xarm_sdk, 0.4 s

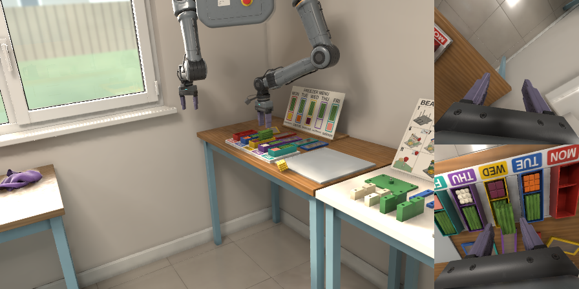R 145 -74 917, -1 0 -100, 77 64 -1, 54. L 285 360 993, 0 0 -100, 18 98 0, 66. Base. Camera -1653 -278 1400, 92 24 -30, 22 -97 -9
right.set_servo_cartesian([145.3, -74.3, 917.0, -179.5, -0.1, 129.8])
right.set_gripper_position(485)
left.set_servo_cartesian([284.9, 359.7, 993.4, 179.9, 0.1, 169.8])
left.set_gripper_position(600)
base.move(0.0, 0.0, 0.0)

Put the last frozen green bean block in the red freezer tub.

right.set_servo_cartesian([146.3, -74.7, 910.0, -179.4, 0.0, 129.8])
left.set_servo_cartesian([284.9, 359.8, 993.5, 179.9, 0.1, 169.8])
base.move(0.0, -0.1, 0.0)
